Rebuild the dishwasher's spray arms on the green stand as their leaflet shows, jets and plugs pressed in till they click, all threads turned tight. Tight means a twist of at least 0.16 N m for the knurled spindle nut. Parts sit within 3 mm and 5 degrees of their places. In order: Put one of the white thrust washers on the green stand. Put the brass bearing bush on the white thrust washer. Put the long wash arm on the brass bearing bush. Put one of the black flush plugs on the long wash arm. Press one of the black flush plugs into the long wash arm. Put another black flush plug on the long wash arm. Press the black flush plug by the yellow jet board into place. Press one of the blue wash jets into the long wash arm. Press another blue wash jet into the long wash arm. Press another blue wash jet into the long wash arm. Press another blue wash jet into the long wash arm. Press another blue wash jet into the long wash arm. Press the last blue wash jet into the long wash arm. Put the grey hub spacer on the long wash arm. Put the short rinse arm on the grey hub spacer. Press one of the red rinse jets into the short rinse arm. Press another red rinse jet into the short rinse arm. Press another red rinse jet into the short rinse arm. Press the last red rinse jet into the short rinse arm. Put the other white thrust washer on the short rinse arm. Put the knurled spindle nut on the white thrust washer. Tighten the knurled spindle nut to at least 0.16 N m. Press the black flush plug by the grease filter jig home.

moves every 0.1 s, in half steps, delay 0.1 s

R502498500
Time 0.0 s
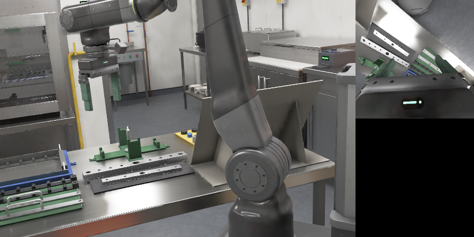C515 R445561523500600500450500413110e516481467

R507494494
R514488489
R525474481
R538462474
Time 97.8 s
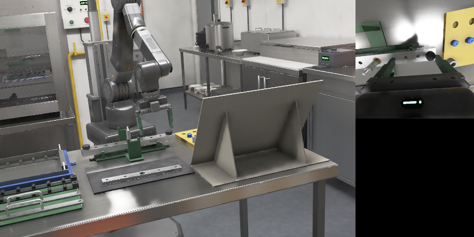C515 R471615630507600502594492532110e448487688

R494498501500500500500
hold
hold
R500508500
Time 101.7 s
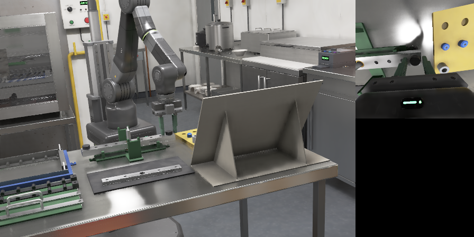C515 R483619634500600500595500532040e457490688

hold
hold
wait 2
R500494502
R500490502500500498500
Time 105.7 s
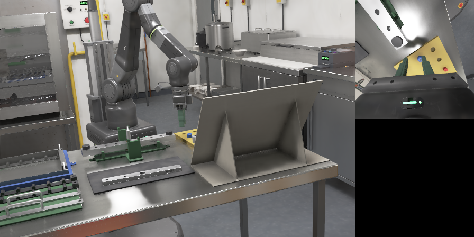C515 R498614643500600500509500600036e460489695

R507502507500464498500
R507502507500464500500
R514504509500468500500
R517508513500474500500
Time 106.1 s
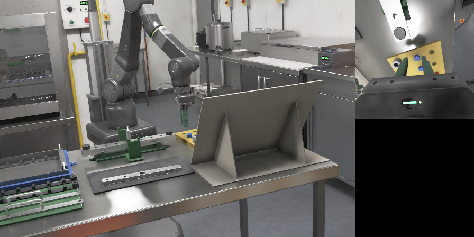C515 R500615645500600500480500598036e462489695

R515514513500484500500
R512516510
R505510505
hold
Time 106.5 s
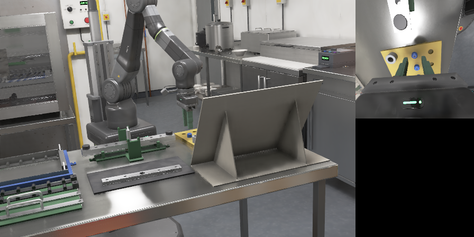C515 R504618647500600500467500594036e465490695

R498500500
hold
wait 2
R498506500
R498516500
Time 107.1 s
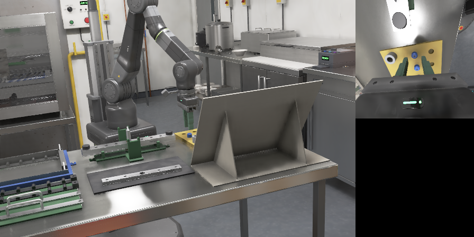C515 R504619647500600500467500595036e465490695

R498528500
R498532500
R498528498
R498520498
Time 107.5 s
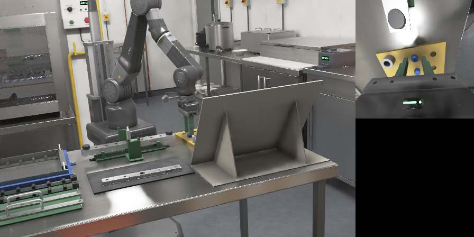C515 R504625647500600500468500595036e469493692

R498510500
R498502502
hold
R498498500500500500464
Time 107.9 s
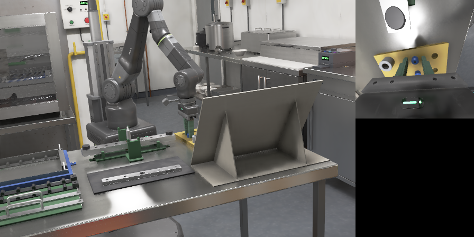C515 R504627647500600500468500595036e471494691

R498498500
hold
hold
hold
hold
